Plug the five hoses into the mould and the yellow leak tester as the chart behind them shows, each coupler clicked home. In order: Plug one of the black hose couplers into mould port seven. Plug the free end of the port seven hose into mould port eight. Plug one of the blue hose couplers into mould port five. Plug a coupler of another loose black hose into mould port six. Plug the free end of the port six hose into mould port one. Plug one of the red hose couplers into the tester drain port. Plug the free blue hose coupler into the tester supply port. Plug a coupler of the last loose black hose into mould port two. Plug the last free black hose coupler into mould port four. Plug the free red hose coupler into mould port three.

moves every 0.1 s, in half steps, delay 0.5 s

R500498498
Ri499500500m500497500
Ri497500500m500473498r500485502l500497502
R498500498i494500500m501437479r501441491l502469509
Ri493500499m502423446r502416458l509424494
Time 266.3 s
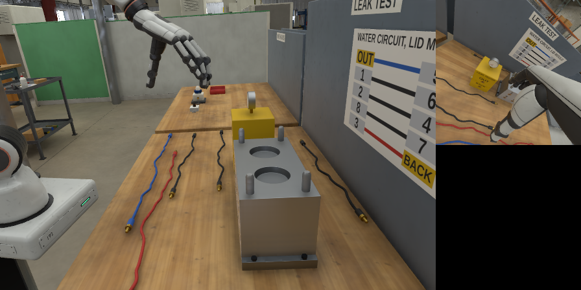C522 R470535461500600500598500482136t521485675i530648677m506649678r482650673l460647646e343479419

Rm503443439r503428424l511413455
Rm502476455r501466433l506444432
Rm501495482r501493464l502483451
Rm500498491r501500491l501500480
Rm500500494r501500497l501502494
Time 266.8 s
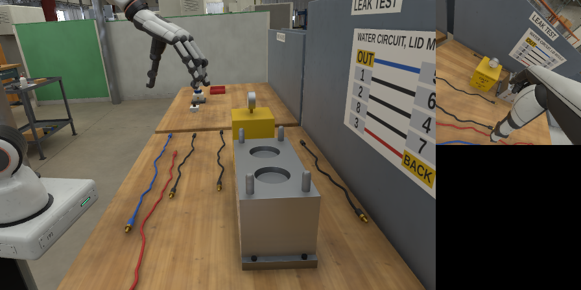C522 R470535461500600500598500482111t521484675i524647677m507586656r483590662l463611655e343479419

B498503498
Rl500501496 B495512491
B489524482
B484534474
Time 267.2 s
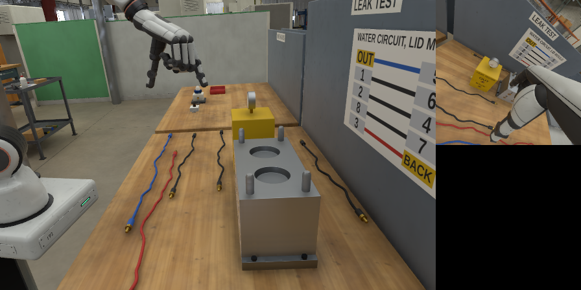C522 R470535461500600500598500482097t521484675i522643678m508562610r485556596l469554590e343479419

B480544468
B478551462
B477555459
B475558456
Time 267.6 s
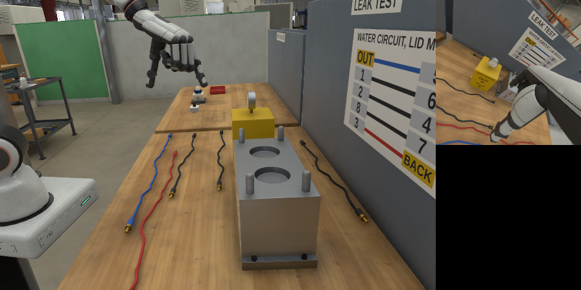C522 R470535461500600501598500480097t521484675i522643678m509562606r486557594l470555586e342479422

B476557457
B477553460
B480547465
B482540469
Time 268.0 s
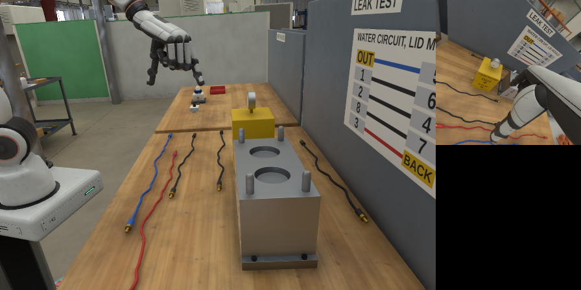C522 R468535471500600501595500469097t521484675i522643678m509562606r486556594l470555585e336479448

B487529477
B491518486
B496508494
hold
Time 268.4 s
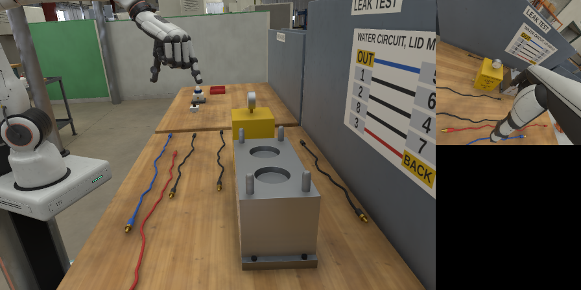C522 R467535480500600500590500457097t521484675i522643678m509562606r486556594l470555585e333479473

hold
hold
hold
hold
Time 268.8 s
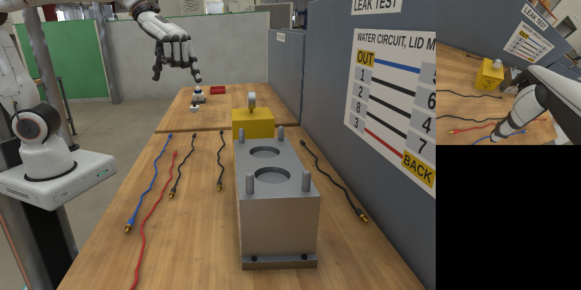C522 R467535484500600500588500453097t521484675i522643678m509562606r486556594l470555585e333479483

hold
R497502495500506500500t500503501i499499500
R497504493502514499500t500508501i499494500
R497508488501520497500t500511501i500491500
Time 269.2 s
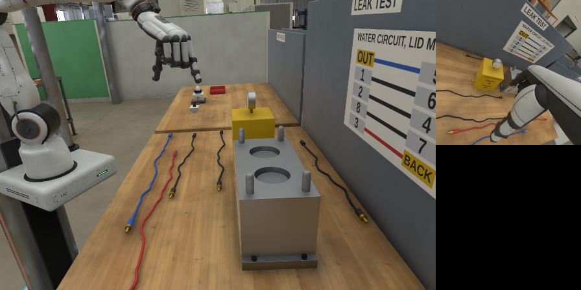C522 R467535483500600500588500453097t521484675i522643678m509562606r486556594l470555585e333479483

R495510485500526496500t500512501i500493499
R495512480500536496500t500512500
R493514477500542496500t500512500i500495499
R493518475501546493500t500511500i500491500
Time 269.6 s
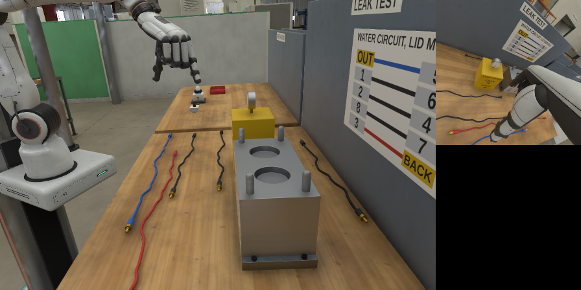C522 R467535483500600501586501449091t522487676i521638679m509562606r486556594l470555585e333479483

R492522473500552491500t500511500i500490500
R492524473498556492500t500511500i500490500
R493526472498558490500t500510500i500490499
R492528468497560488500t500508497i500489493
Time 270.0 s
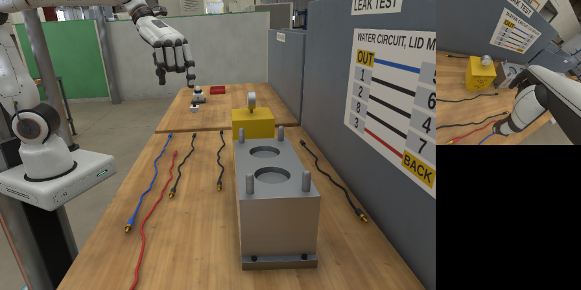C522 R466538480503600501573498431074t522501677i521631678m509562606r486556594l470555585e334478483

R489530468497564488500t500509491i500488485
R490532469496568486500t501510484i502488480
R492536468493572486500t500507485i502490485
R491540467493576486500t500503491i501497493
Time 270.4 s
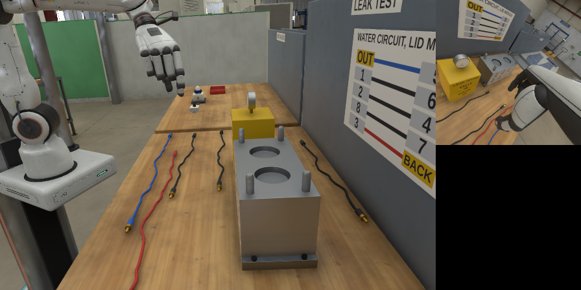C522 R465543473512599498535494406052t522516677i521617678m509562606r486556594l470555585e340478483

R490544465492578484500t501506492i500497498
R490548465491580482500t502509494i499502504m500500499r500501500
R490554465491580482500t502518492i500492502m500500496r500501497l501501497
R490560465491580485500t500500499i500498499m500499500r500501500l501500500
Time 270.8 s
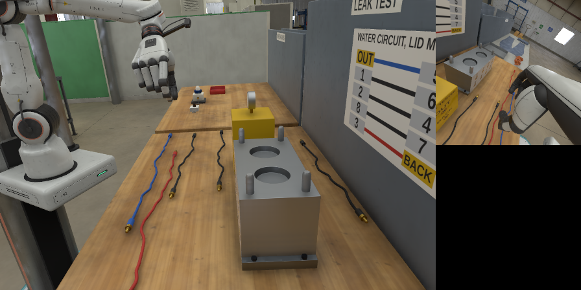C522 R464550466520597487483490402031t523529662i523600658m509562606r486556594l470555585e352478486

R493564466491576485500t500498501i501500497m500500501r500500501
R494570469491568486500t500494502i500501497
R494576472492558488500i500500499
R493580477496544491500i500499500
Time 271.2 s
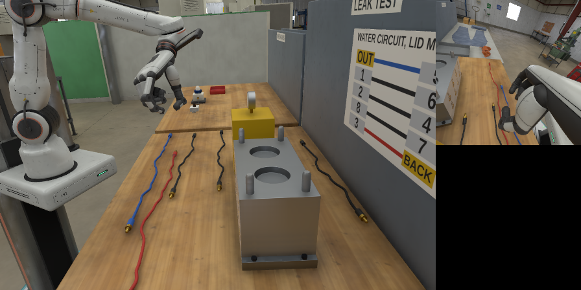C522 R462560458520593469430492429021t524539654i523599659m509562605r486557593l470555584e370481488

R495580480497530495500
R495576485498514496500
R495572489501502497500
R495560494
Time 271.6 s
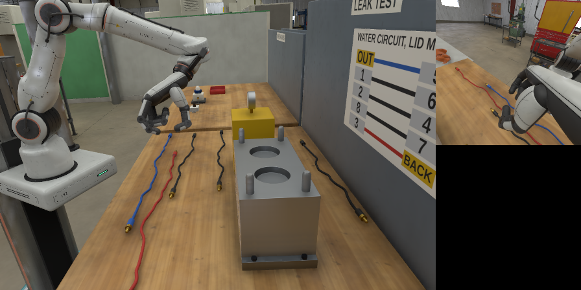C522 R461575450509588454403497476021t524537654i524597656m509562605r486557594l470555585e388488487

R496544495
R496532495
R496522497
R497510499
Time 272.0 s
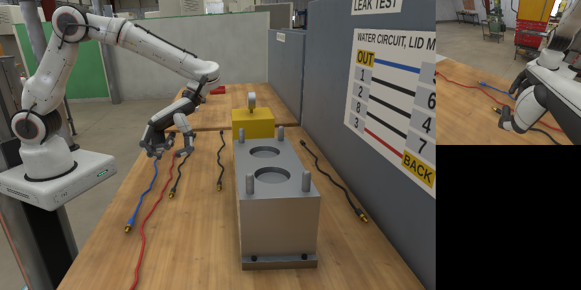C522 R460593447504587451400499490021t524537654i524597656m509562605r486557594l470555585e397494485

hold
hold
hold
hold
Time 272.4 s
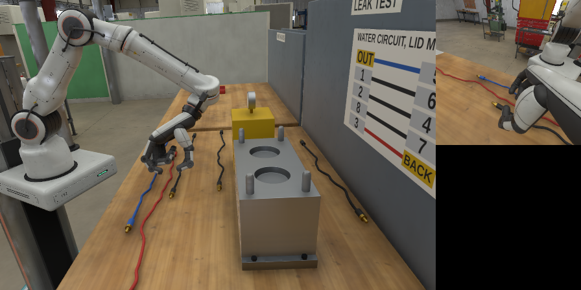C522 R460601446505587451401500490021t524537654i524597656m509562605r486557594l470555585e400496484

R496498497
R496496497
R496496497
hold
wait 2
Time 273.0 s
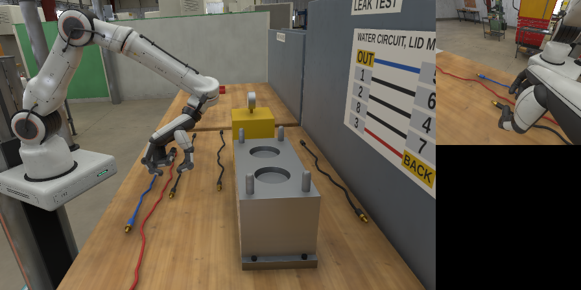C522 R460602446505587452401500489021t524537654i524597656m509562605r486557594l470555585e400496484

R496500497500502500500
R497504495500504500500
R499508494500506500500
R501508493500506500500
R500506491500506500500
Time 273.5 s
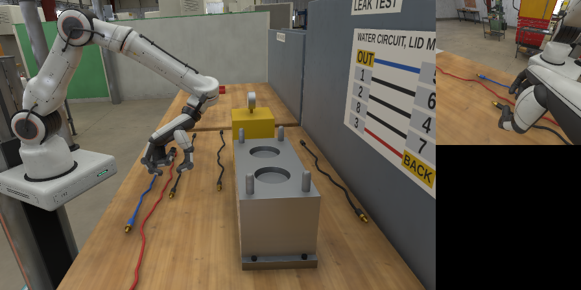C522 R460601446505587452401500489021t524537654i524597656m509562605r486557594l470555585e400496484

R501506493500508500500
R502508495500506500500
R502510495500506500500
R502508495501506497500
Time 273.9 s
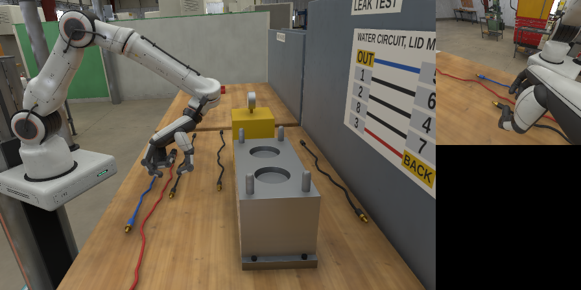C522 R460603444503587451400500493021t524537654i524597656m509562605r486557594l470555585e402497483

R502506495501506497500
R502506495500506500500
R502508495500506500500
R502508495500506500500
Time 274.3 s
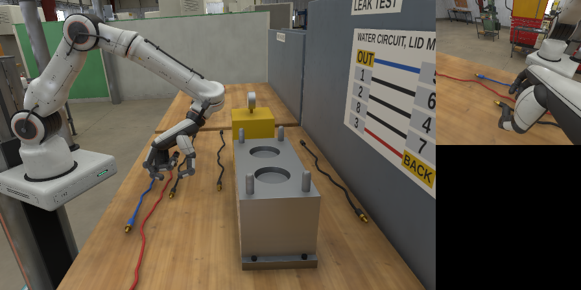C522 R461605443500587451400499498021t524537654i524597656m509562605r486557594l470555585e405500482

R501508493500506500500
R501508493
R499508494
R497508495
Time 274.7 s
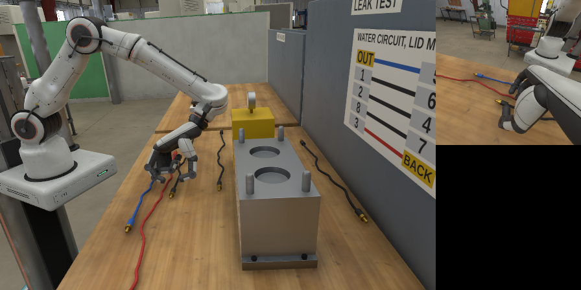C522 R461607442498587451400500503021t524537654i524597656m509562605r486557594l470555585e407502481

R497508495
R502506495
R505504497
R508502498
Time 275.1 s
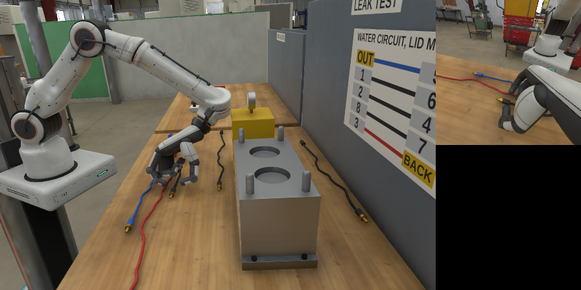C522 R462609441496587451400499506021t524537654i524597656m509562605r486557594l470555585e409504480

R513504499
R514506498
R514508498
R512512497
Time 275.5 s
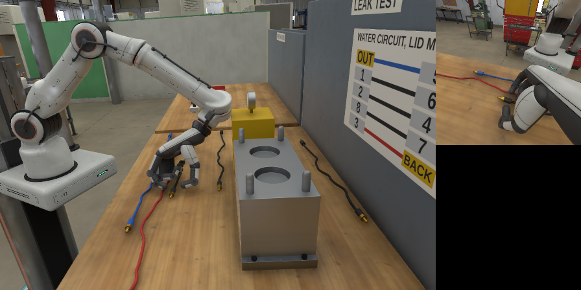C522 R462611440497587451400499506021t524537654i524597656m509562605r486557594l470555585e410505480

R506504499 B500500500
hold
hold
hold
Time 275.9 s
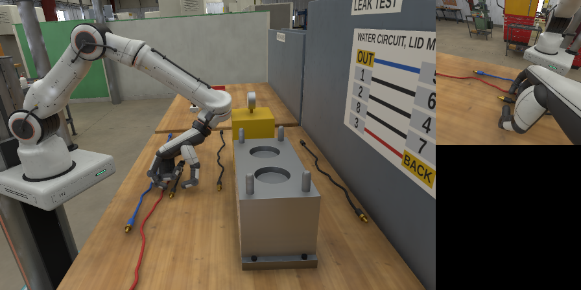C522 R463611440497587451400500506021t524537654i524597656m509562605r486557594l470555585e411506480

hold
R500502500
R492502502
R485502501
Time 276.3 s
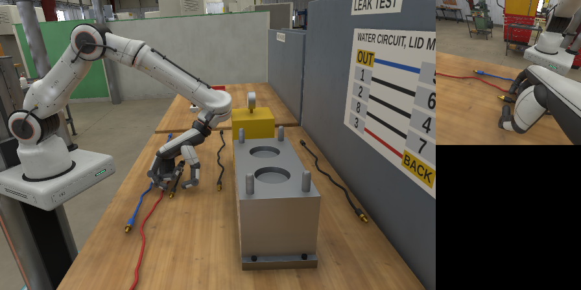C522 R463611440497587452400500506021t524537654i524597656m509562605r486557594l470555585e411506480

R481502502
hold
hold
hold
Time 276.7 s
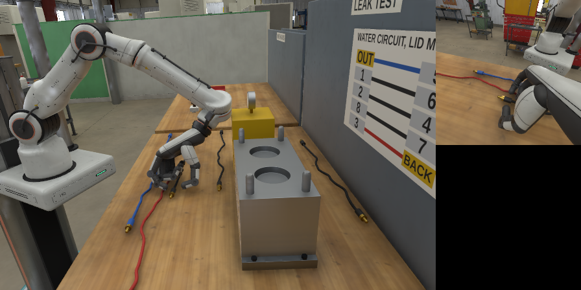C522 R463611440497587451400500506021t524537654i524597656m509562605r486557594l470555585e410505480

hold
R497500499
R497502499
R497502499
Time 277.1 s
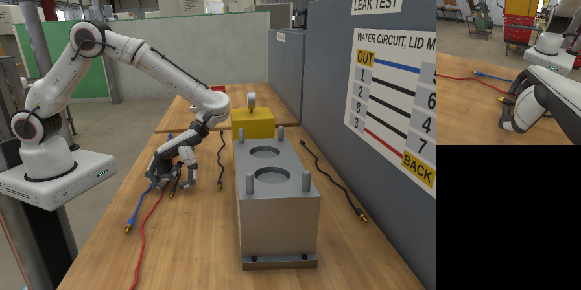C522 R461612441497587451400500506021t524537654i524597656m509562605r486557594l470555585e409504480

hold
hold
R497500499
R497502499
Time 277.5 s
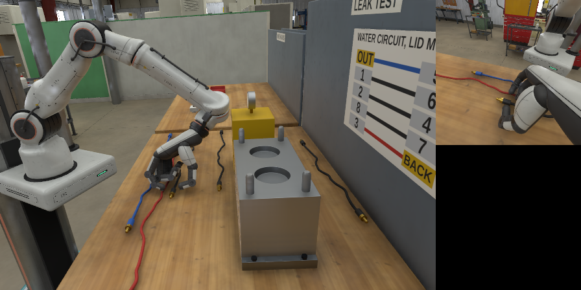C522 R461612441497587451400499506021t524537654i524597656m509562605r486557594l470555585e409504480

R497502499
hold
hold
hold
hold
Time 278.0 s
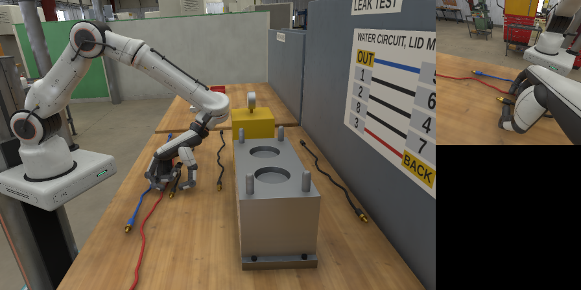C522 R461613441497587451400499506021t524537654i524597656m509562605r486557594l470555585e409504480

R498500501
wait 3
R497500499
R497502499
hold
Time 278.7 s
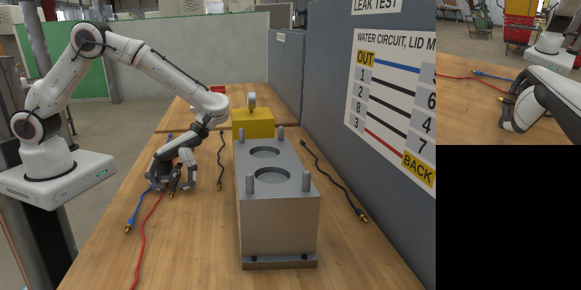C522 R461613441497587451400499506021t524537654i524597656m509562605r486557594l470555585e409504480

hold
hold
hold
Rt500503500i500497500
Rt500505500i500495500
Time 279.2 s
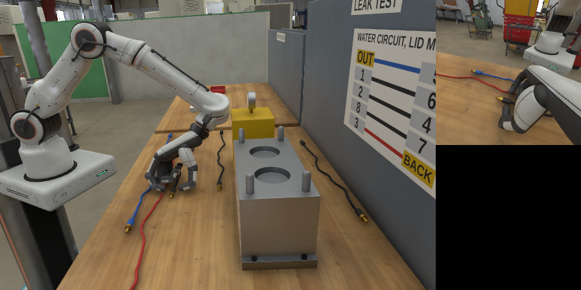C522 R461613441497587451400499506021t524537654i524597656m509562605r486557594l470555585e409504480

hold
R499500498i500495500
Ri500495500
Rt500501500
Rt500502500i500495500
Rt500503500i500495500
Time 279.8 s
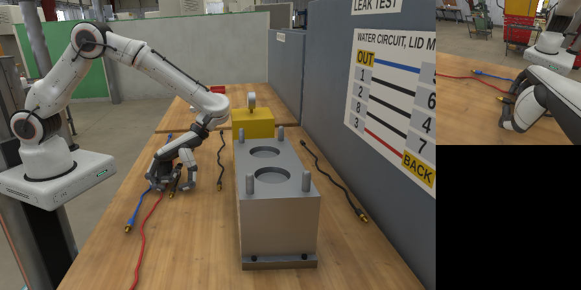C522 R460613441496587451400499506017t524540654i524595656m509562605r486557594l470555585e409504480

Rt500503500i500495500
Rt500503500i501495500
Rt500503500i501495500
Rt500503500i501494500
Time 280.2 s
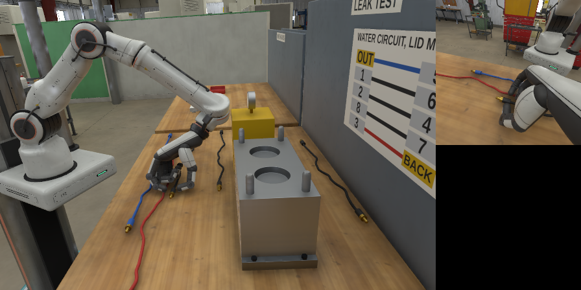C522 R461613441496587452400499506013t524542654i524591657m509562605r486557594l470555585e409505480

Rt500503500i500495500
Rt500503500i500494500
Rt500503500i500494500
Rt500503500
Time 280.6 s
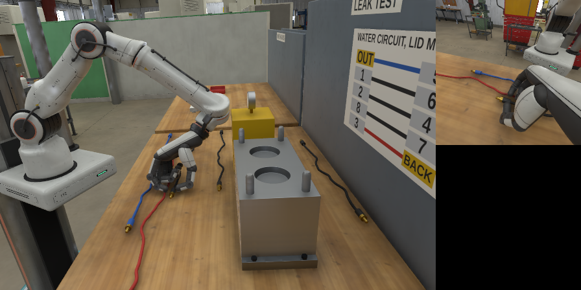C522 R461613441496587452400499506008t524546654i525587657m509562605r486557594l470555585e409505480

Rt500504500i500497499
Rt501504498i501495497r500500499l500500499
Rt501504498i501493497m500500498r500500497l500501498
Rt501505497m500500496r500501496l500501497
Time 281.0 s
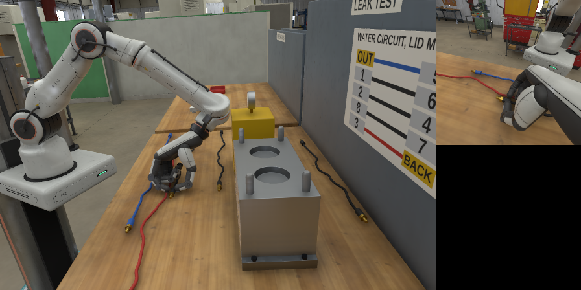C522 R461613441496587451400499506002t524549655i526582657m509562605r486557594l470555585e409505480

Ri501492497m500500496l500501497
Rt501507497m500500497r500501498
Ri502492496m500500498r500500498l501500498
hold
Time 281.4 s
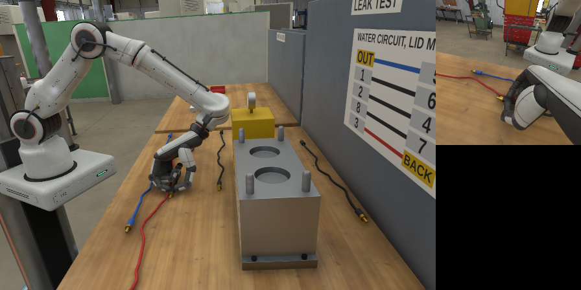C522 R461613441496587451400499506000t524551655i526581657m509562605r486557594l470555584e409505480

R499500498500498500500t501509496i502490495m500500498
R497498499500490500500
R496494497499480498500
R497490495499474498500t501511495i502489494m500500499r500501498l500501499
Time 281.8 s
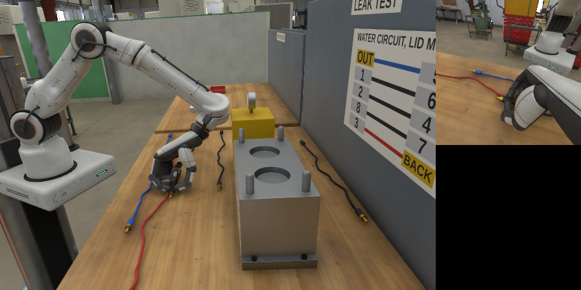C522 R461613441496587451400499506000t524550655i526580657m509562601r486558590l469556581e409505480

R498488492500470500500t501512495i502488494m500500498l500501498
R505488482500466500500t501512494
R510490469500464500500t501513494i502487493r500500499
R515492457500464500500
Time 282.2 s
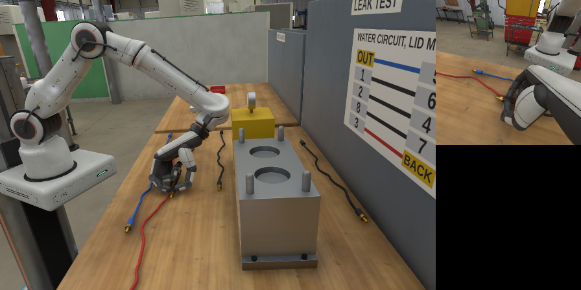C522 R461613441499587451400499501000t524550655i526580657m509562599r486558589l470556580e408503481

R518496449500464500500t502514493i503486492
R521500446500466500500t502515493
R521502446500466500500i503485491r499501499
R520504449499468498500
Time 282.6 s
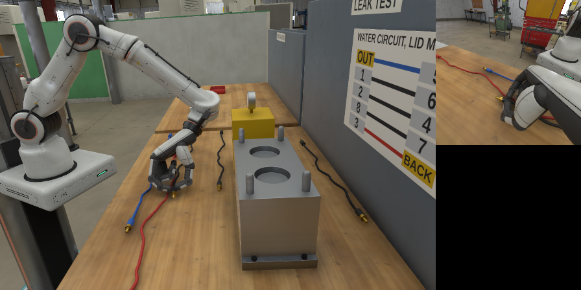C522 R462612438509587452402500480000t524550655i526580658m509562597r486558587l470557578e403499483

R516506455499472498500t502516492i501484491m500500499l500500499
R511506468500478500500
R506504480499486498500t502517491i499483490r500500499
R501502488499492498500
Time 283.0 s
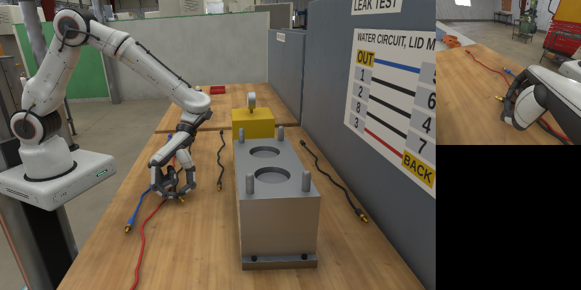C522 R468611427523588458413499451000t525550655i528579658m509562597r486558586l470557578e398495480

Rt503518491i497483489m500501499l501500499
Rt503519490i496483488m500501497r500501497l501501498
Rt503517491i497484489m500500496r500501496l501501497
R498502501t505520489i501481487m500500496l500501497
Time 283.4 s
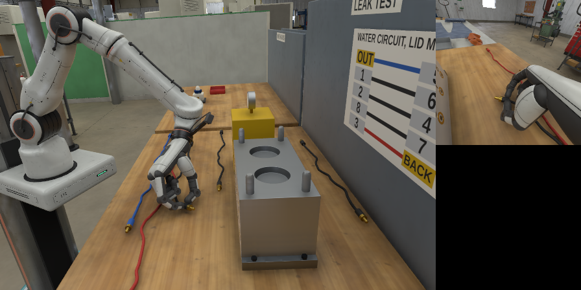C522 R472613418531588463424500435000t525550655i532579658m509562596r486559586l469557578e396493477

Rt504518490i499482488m500501496r500501497l500501497
Rt503515493i500485491m500501498l500501499
Rt501505498i503494497m500500501r500500501l500500501
Rt499500500i502500500m500499503
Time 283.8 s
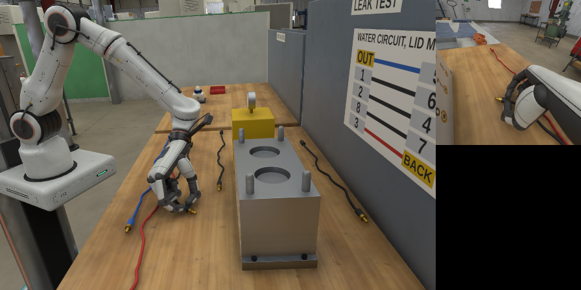C522 R473613417532587464426500433000t524550655i530579658m509563594r486559584l469558576e395493477

Rt499499500i501502500
Rt499498500i501503500
Rt499497500i501503500
Rt499494500i500507500m500500502r500499502l501499501
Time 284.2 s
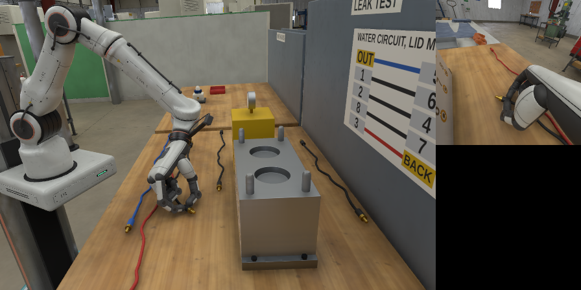C522 R473613418532587464426500433000t526550655i527579658m509564590r486560580l469559573e396493477

Rt500491499i498511499m500499507r500498506l500500503
R497498499t500494499i497509499m500500508r500499506l501498507
Rt500498499i497505499m500500508r500500505l501498506
Ri497501500m500500506r500501505l500500504
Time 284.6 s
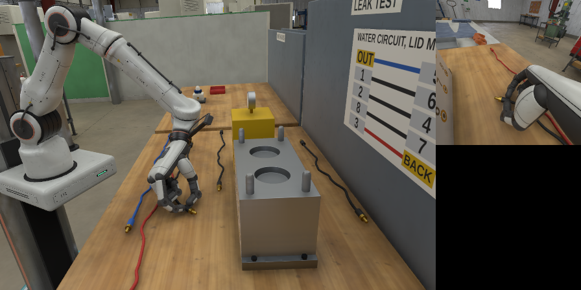C522 R473613418532587464426500433002t525549655i530581658m509563593r486559582l469559574e396493477

Rt500501500i497500500r500500503l500500502
Rr500500503l500500502
Rm500500501r500499502l501498503
Rl501499501
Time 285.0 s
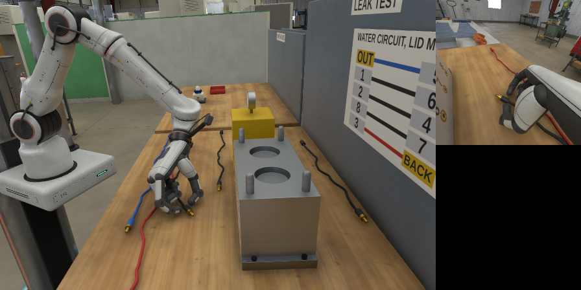C522 R473614417532587464426500433015t524540655i528592657m509562600r486558588l469557579e396493477

Rr500499501l501499501
hold
R497498499500502500500
R497498495500506500500
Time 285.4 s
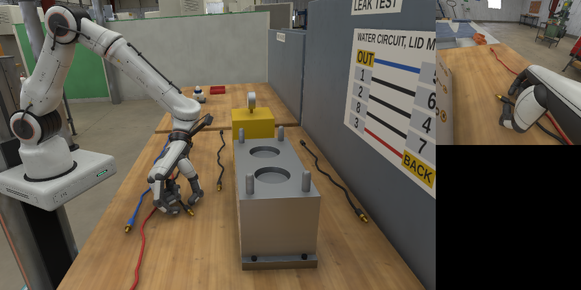C522 R473613417532587464426500433014t524541654i524592657m509562605r486557593l470555584e396493477

R498500492500510500500
R499500489500512500500
R499500489500512500500
R499502494
R497504499
R497504499
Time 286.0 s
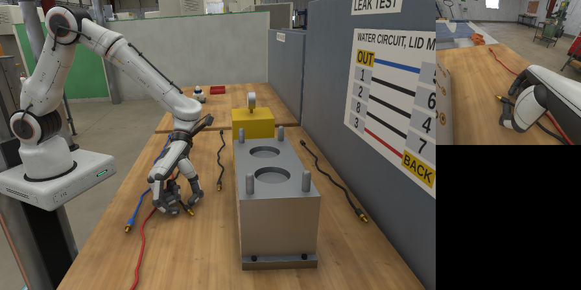C522 R473614417531587462423500437014t524541654i524592657m509562605r486557593l470555584e397494477

R497504499
R497498499
R500498500
hold
